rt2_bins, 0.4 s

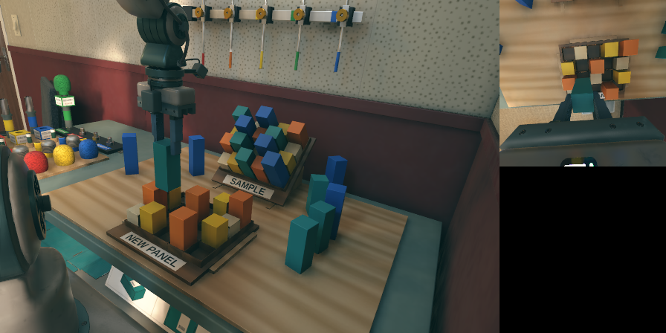R 415 134 200, 0 1 -100, 0 -100 -1, 37. Base. Camera 10 -317 408, 79 49 -38, 55 -83 7

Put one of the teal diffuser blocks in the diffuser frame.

0 127 128 98 128 128 128 204 128 128 128
